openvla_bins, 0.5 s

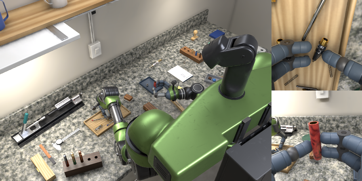R 97 -24 1525, -88 -33 35, 48 -61 63, 9, tips 0 -14 130, 12 12 130, -12 12 130. L -174 139 1583, 1 72 69, -64 -53 56, 14, tips 0 16 130, 12 -15 131, -12 -15 131. Base. Camera 1206, -1 -72 -70

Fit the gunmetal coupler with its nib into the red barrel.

128 128 128 128 128 128 0 128 128 128 128 128 128 128 128 128 128 128 128 128 128 128 8 128 124 128 128 132 128 128 132 128 128 128 128
